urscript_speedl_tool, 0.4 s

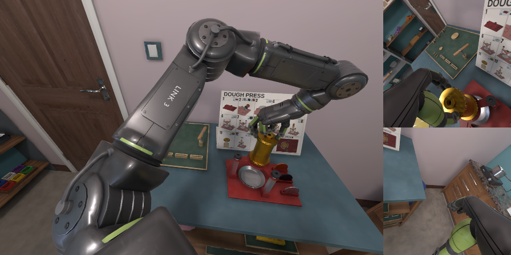R 496 322 -62, 0 100 0, 77 0 63, 96, tips 15 -12 123, 21 106 124, 4 106 125, -13 107 122, -28 104 102. L 248 318 366, 9 100 -1, 91 -8 -40, 49, tips 16 -14 125, 23 -77 126, 6 -77 125, -10 -43 56, -22 -42 51. Base. Head 51 38. Camera 573, 0 62 79, 100 0 0

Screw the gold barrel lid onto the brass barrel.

speedl(in_tool([-0.001, 0.001, 0.000, 0.00, 0.00, 0.00]), a=5) # right
rq_move(0) # right
set_thumb([0.000, 0.000, 0.000]) # right
set_index([0.000, 0.000, 0.000]) # right
set_middle([0.000, 0.000, 0.000]) # right
set_ring([0.000, 0.000, 0.000]) # right
set_little([0.000, 0.000, 0.000]) # right
speedl(in_tool([0.009, 0.003, 0.010, -0.04, -0.12, 1.28]), a=5) # left
rq_move(165) # left
set_thumb([-0.004, 0.000, 0.000]) # left
set_index([0.000, 0.000, 0.000]) # left
set_middle([0.000, 0.000, 0.000]) # left
set_ring([0.000, 0.000, 0.000]) # left
set_little([0.000, 0.000, 0.000]) # left
set_base([0.000, 0.000, 0.000])
set_head([0.00, 0.00])
